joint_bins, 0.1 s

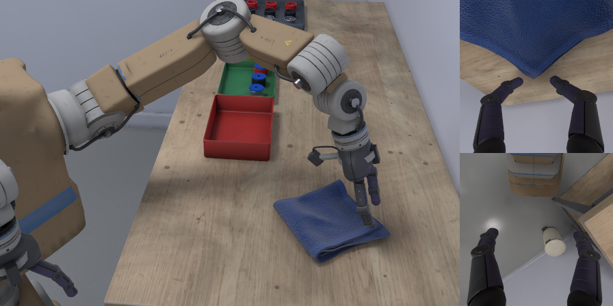R joints 128 -12 -87 90 -84 34 105, 283 22 968, 0 0 -100, 0 100 0, 126, tips 0 -74 146, 0 74 147. L joints -30 124 27 76 -68 15 43, 452 608 959, 32 20 -93, -52 85 0, 46, tips 0 32 146, 0 -31 147. Torso joints 390. Camera 851 -51 1603, -63 51 -58, 63 78 0

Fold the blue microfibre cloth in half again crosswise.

128 128 128 128 128 128 128 255 128 128 128 128 128 128 128 128 128 128 128 128 128 93 128 128 128 128 128 128 128
